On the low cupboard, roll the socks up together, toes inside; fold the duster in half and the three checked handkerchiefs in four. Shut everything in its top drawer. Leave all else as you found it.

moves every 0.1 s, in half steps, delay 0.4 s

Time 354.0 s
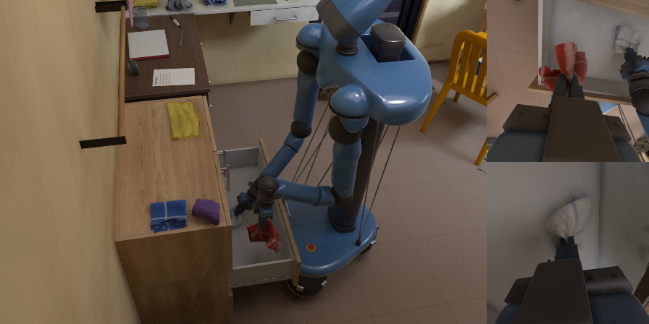C545 R495946602449585491416448484002e571849655 L523883540494600499482500598012e602849551

R528512505502500488500
R524510504502500488500
R516506503
hold
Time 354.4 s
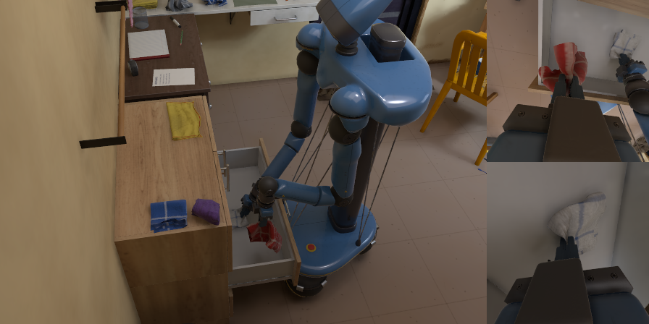C545 R502950603457590492412456484002e571849655 L523883540494600499482500598012e602849551

hold
hold
hold
hold
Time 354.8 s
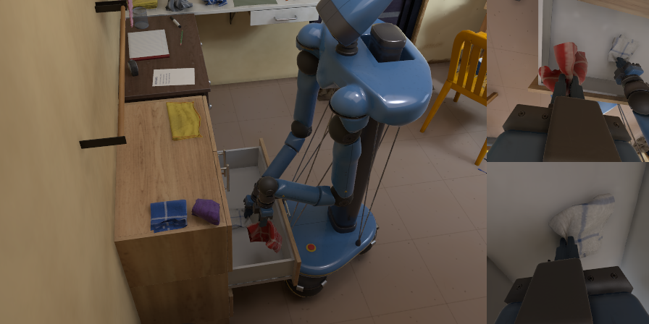C545 R507952604464593493408463483003e571849655 L523883540494600499482500598012e602849551

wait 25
R501504504500500498511
R503502505500500498523
R508500503501500494500
R513498504502500490540
R516494503503502486534
R520490504503502484539
R520490502504500480500
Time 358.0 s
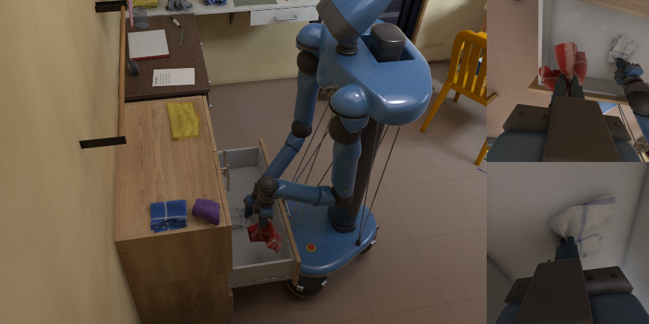C545 R508952604465593493408464483003e571849656 L523883540494600499482500598012e602849551

R524494504504498478500
R522496504503500482500
R522498504503500484500
R518498503503500486500
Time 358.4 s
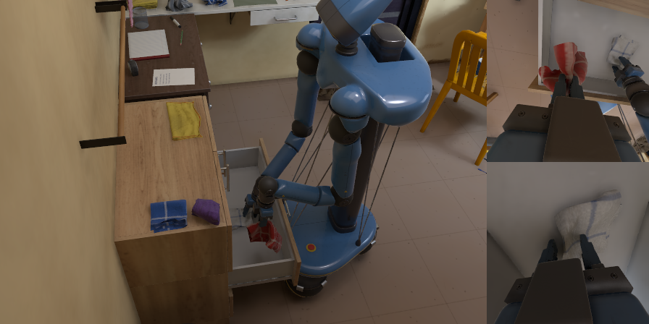C545 R511951605474596495405473483054e572849656 L523883540494600499482500598012e602849551

R514494503502500488500
R508482501501500492500
R500468500
R494448501500500502500
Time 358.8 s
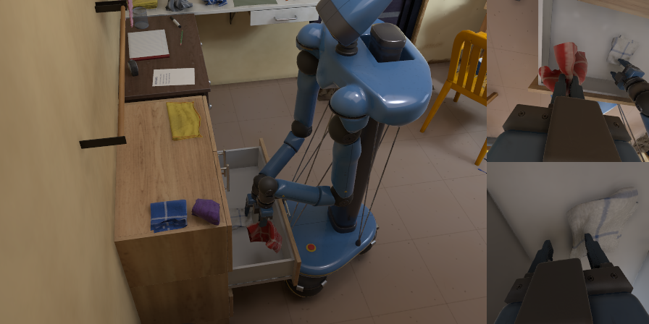C545 R516950606488599498402488482064e571849656 L523883540494600499482500598012e602849551

R486430499499500504500
R485432505499500506500
R485440514499500508500
R488442520499500508500
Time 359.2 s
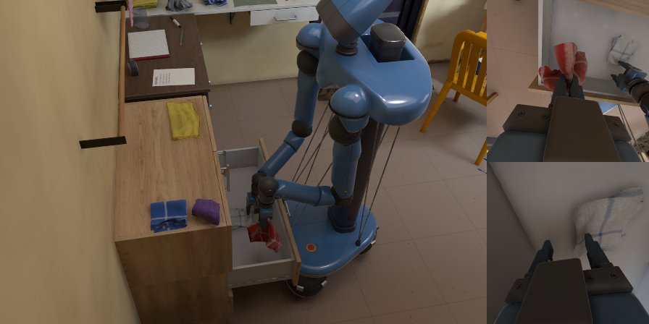C545 R518946607494600499402494482064e572849656 L523883540494600499482500598012e602849551

R487440524499500508476
R487440526501500508500
R487440528501500508500
R486438532499500508500
